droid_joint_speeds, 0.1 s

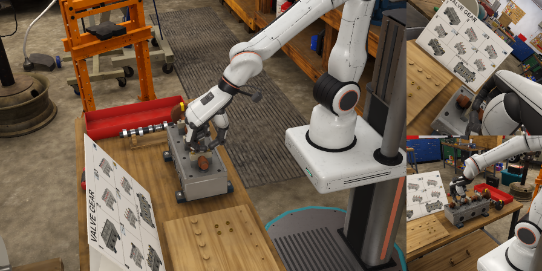R joints -10 -14 132 -17 30 5, 516 86 152, -1 -1 -100, 100 7 -1, 0, tips 24 54 155, 26 79 157, 9 64 90, -15 61 80, -31 59 73. Torso joints 472. Base. Camera 758 1172 958, -17 -81 -56, -97 24 -5

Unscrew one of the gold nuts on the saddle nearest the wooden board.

[0.24, 0.04, -0.04, 1.21, 0.10, -1.83, 1.00, 0.000, 0.000, 0.000, 0.000, 0.000, 0.000, 0.000, 0.000, 0.000, 0.000, 0.000, 0.000, 0.000, 0.000, 0.000, 0.000, 0.000, 0.000, 0.00]
